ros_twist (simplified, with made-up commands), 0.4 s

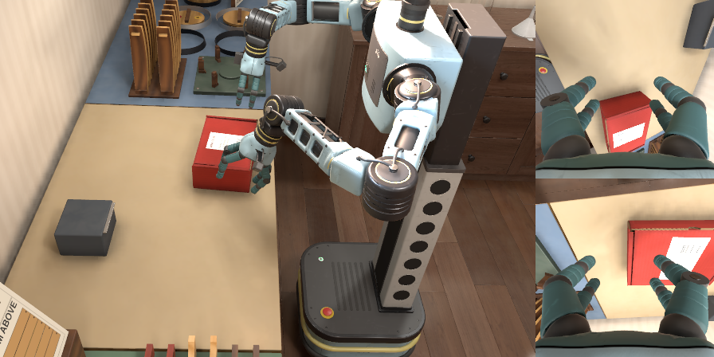R 443 -116 982, 15 -1 -99, 8 100 1, 76, tips 18 -46 131, 19 46 131, -19 45 131, -19 -45 131. L 456 238 971, 42 -4 -91, 90 -7 42, 75, tips 19 46 131, 19 -45 131, -19 -46 131, -19 46 131. Base. Camera 444 1194 1803, -5 -75 -66, -100 1 5

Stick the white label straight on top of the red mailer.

right_twist: {linear: {x: -0.015, y: -0.093, z: 0.016}, angular: {x: 0.00, y: -0.04, z: 0.00}}
right_gripper: {position: 0.076}
right_thumb: {thumb_x: 0.000, thumb_y: 0.000, thumb_z: 0.000}
right_index: {index_x: 0.000, index_y: 0.000, index_z: 0.000}
right_middle: {middle_x: 0.000, middle_y: 0.000, middle_z: 0.000}
right_ring: {ring_x: 0.000, ring_y: 0.000, ring_z: 0.000}
left_twist: {linear: {x: -0.001, y: -0.002, z: 0.001}, angular: {x: 0.00, y: 0.00, z: 0.00}}
left_gripper: {position: 0.075}
left_thumb: {thumb_x: 0.000, thumb_y: 0.000, thumb_z: 0.000}
left_index: {index_x: 0.000, index_y: 0.000, index_z: 0.000}
left_middle: {middle_x: 0.000, middle_y: 0.000, middle_z: 0.000}
left_ring: {ring_x: 0.000, ring_y: 0.000, ring_z: 0.000}
cmd_vel: {linear: {x: 0.000, y: 0.000}, angular: {z: 0.000}}
